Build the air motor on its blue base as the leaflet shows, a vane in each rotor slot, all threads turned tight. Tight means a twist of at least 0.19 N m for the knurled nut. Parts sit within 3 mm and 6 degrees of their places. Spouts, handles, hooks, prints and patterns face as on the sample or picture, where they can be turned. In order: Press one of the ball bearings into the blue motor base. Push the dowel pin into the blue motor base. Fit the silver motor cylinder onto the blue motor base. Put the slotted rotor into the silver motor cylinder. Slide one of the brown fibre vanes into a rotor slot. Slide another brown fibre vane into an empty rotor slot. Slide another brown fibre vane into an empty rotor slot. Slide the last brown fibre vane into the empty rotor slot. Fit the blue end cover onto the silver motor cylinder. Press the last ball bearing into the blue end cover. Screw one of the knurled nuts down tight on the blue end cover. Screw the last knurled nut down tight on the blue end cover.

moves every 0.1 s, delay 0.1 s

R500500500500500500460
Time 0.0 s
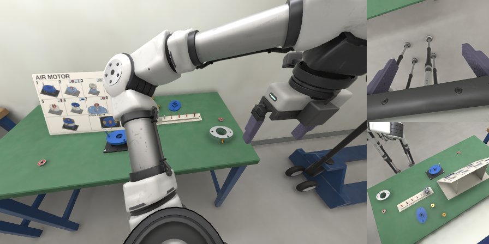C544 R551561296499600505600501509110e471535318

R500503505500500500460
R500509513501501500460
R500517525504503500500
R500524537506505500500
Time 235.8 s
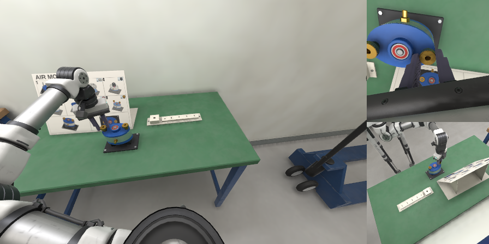C544 R413608351501600500407500463026e410566263

R501502500500518500500
R500500500500492500500
hold
hold
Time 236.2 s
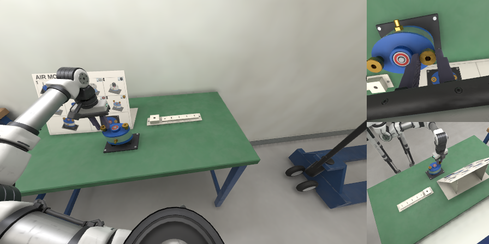C544 R413608351500600499404500472026e410566262

hold
R500500500500500500500
R500500500500500500510
R500500500500500500509
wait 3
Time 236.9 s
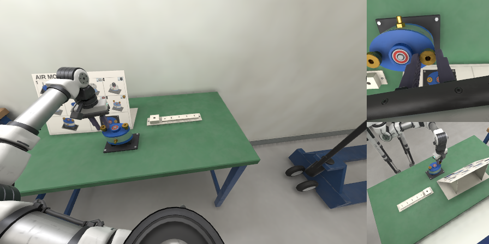C544 R413608351500600499404500471035e410566262

hold
R500500500500492500500
R500500500500471500500
R500500500500453500500
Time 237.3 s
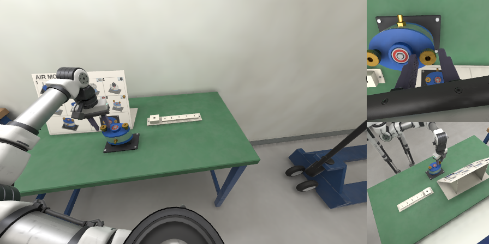C544 R413608351500600499411500454035e410566262

R500500501500446500500
R500500501500454500500
R500500500500474500500
hold
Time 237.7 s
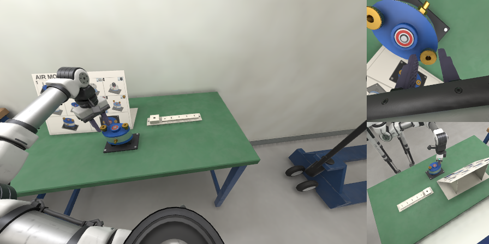C544 R413608351500600499454499411035e410564262

hold
R500500500500500500465
hold
hold
hold
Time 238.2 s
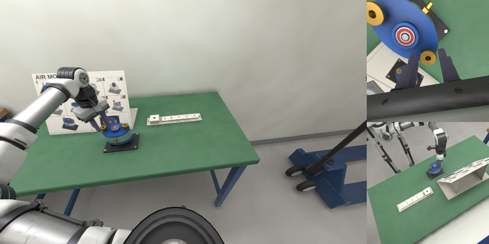C544 R413608351500600499454499411027e410564262

hold
hold
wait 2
R500500500500512500500
R500500500500523500500
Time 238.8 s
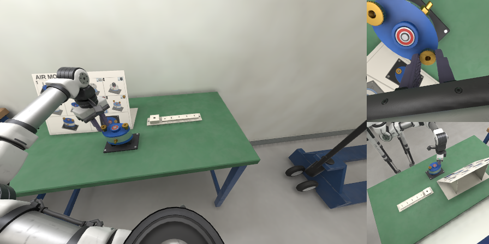C544 R413608351500600499450499414026e410564262

R500500500500528500500
R500500500500526500500
R500500500500516500500
R500500500500507500500
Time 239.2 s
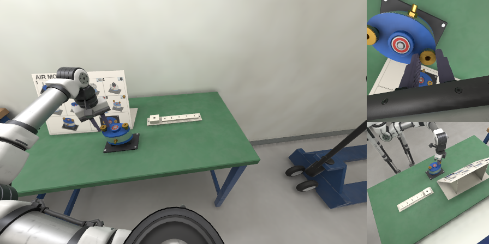C544 R413608351500600499424500435026e410565262

hold
hold
R500500500500500500510
hold
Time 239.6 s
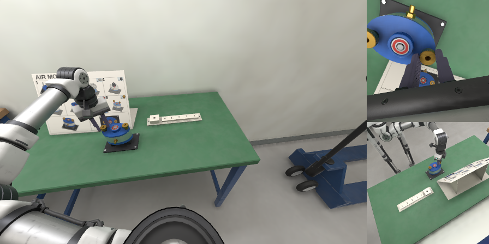C544 R413608351500600499423500436026e410565262

hold
hold
hold
hold
R500492500500500500514
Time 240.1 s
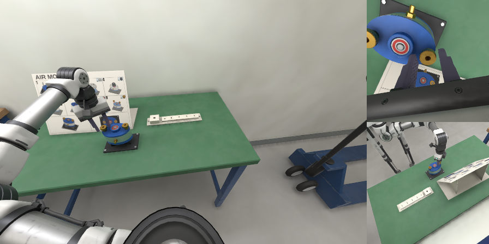C544 R413608351500600499423500436036e410565262

R500483500500500500540
R503471496500500500540e505475497
R506463492500500500540e506469492
R507462489500500500532e506473491
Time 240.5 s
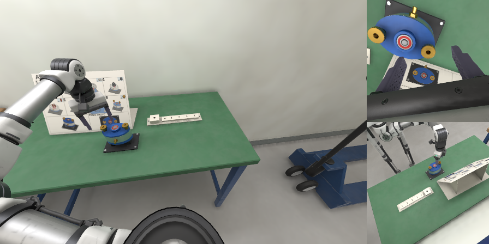C544 R414597349500600499423500436092e412556261

R507467489
R506474492
R505480494
R503487496
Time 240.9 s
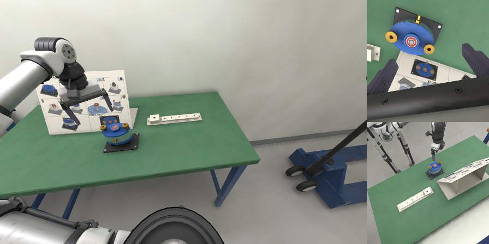C544 R416586346500600499423500436110e414550259

R501493497
R500496498
hold
R500499500
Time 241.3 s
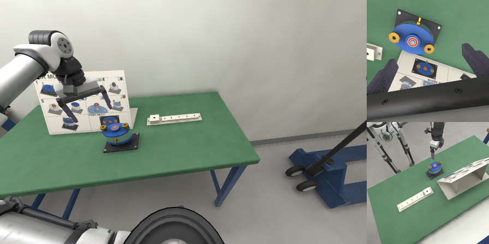C544 R417583345500600499423500436110e414549258

hold
hold
hold
hold
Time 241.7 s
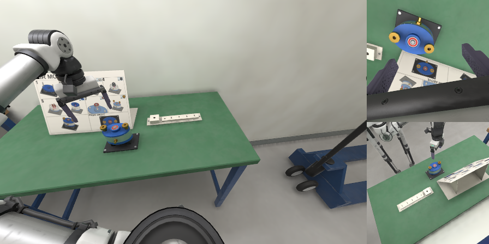C544 R417583345500600499423500436110e414549258

hold
hold
hold
hold
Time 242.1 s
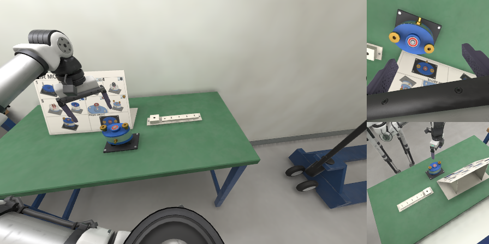C544 R417583345500600499423500436110e414549258

done
